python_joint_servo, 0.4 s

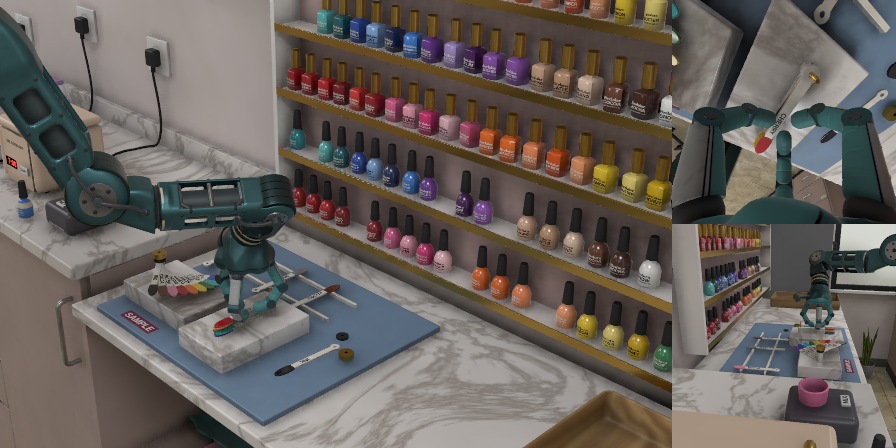R joints 39 18 68 36 -107 64, 403 -177 866, 0 1 -100, -13 -99 -1, 20, tips 0 -19 137, 15 9 136, -15 9 137. Torso joints 825. Base. Camera -672 -1148 1709, 73 53 -43, 59 -81 -1
arm.servo_j([0.672, 0.321, 1.192, 0.621, -1.864, 1.110])
arm.gripper.move(0.020)
arm.move_thumb(0.000, -0.019, 0.137)
arm.move_index(0.015, 0.009, 0.136)
arm.move_middle(-0.015, 0.009, 0.137)
torso.move(0.825)
base.move(0.000, 0.000, 0.000)

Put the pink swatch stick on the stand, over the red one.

arm.servo_j([0.671, 0.305, 1.266, 0.633, -1.904, 1.141])
arm.gripper.move(0.022)
arm.move_thumb(0.000, -0.019, 0.136)
arm.move_index(0.017, 0.009, 0.136)
arm.move_middle(-0.017, 0.009, 0.137)
